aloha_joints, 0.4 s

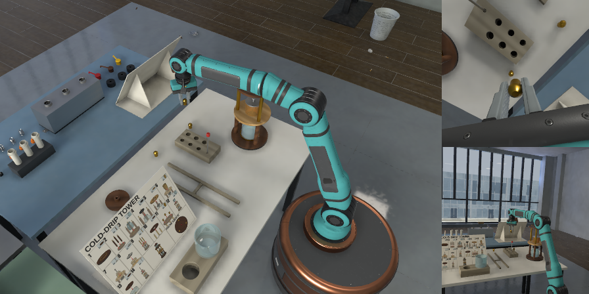R joints -8 22 70 0 87 45, 869 120 251, 0 0 -100, 60 80 0, 21. Base. Camera 39 1045 1340, 37 -55 -75, -82 -58 2
[-0.148, 0.379, 1.230, -0.003, 1.523, 0.785, 0.19, 0.000, 0.000, 0.000]

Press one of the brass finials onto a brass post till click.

[-0.078, 0.248, 1.286, -0.005, 1.602, 0.714, 0.09, 0.000, 0.000, 0.000]
